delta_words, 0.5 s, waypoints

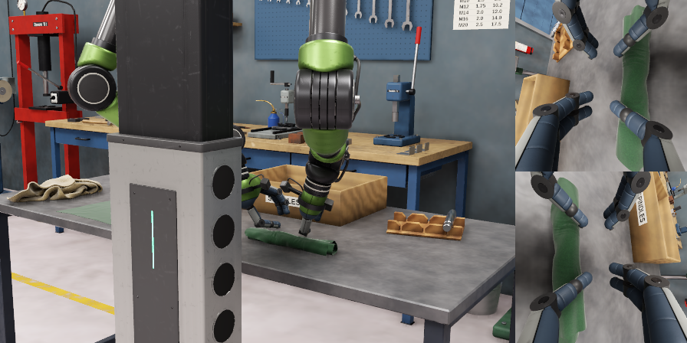R 131 395 1542, 1 65 76, 40 -70 59, 24, tips 0 -21 146, 12 20 147, -12 19 147. L 54 394 1592, 70 65 28, -40 69 -60, 24, tips 0 21 146, 12 -19 147, -12 -20 146. Base. Camera 458, 0 17 99, 100 0 0

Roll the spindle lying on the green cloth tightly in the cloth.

R right 2 down 18 away 2 tipaway 0 open 1t500500500i500500500m500500500 L right 2 down 18 away 2 tipaway 0t500501500i500500500m500500501 B500500500
